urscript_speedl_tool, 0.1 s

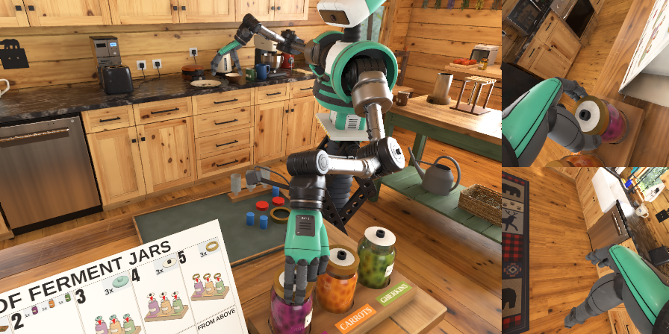R -99 275 1426, 0 100 0, -100 0 5, 96, tips 15 -12 123, 21 106 124, 4 106 125, -13 107 122, -28 104 102. L 85 468 445, 0 100 0, 11 0 99, 65, tips 15 -7 124, 23 -88 125, 6 -88 125, -10 -40 62, -21 -40 56. Base. Camera 1547, 0 46 89, 100 -1 0

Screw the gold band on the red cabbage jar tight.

speedl(in_tool([0.000, 0.000, 0.000, 0.00, 0.00, 0.00]), a=5) # right
rq_move(0) # right
set_thumb([0.000, 0.000, 0.000]) # right
set_index([0.000, 0.000, 0.000]) # right
set_middle([0.000, 0.000, 0.000]) # right
set_ring([0.000, 0.000, 0.000]) # right
set_little([0.000, 0.000, 0.000]) # right
speedl(in_tool([0.003, -0.002, 0.004, -0.02, -0.01, 1.96]), a=5) # left
rq_move(121) # left
set_thumb([0.000, 0.000, 0.000]) # left
set_index([0.000, 0.000, 0.000]) # left
set_middle([0.000, 0.000, 0.000]) # left
set_ring([0.001, 0.001, -0.017]) # left
set_little([-0.004, -0.001, -0.016]) # left
set_base([0.000, 0.000, 0.00])
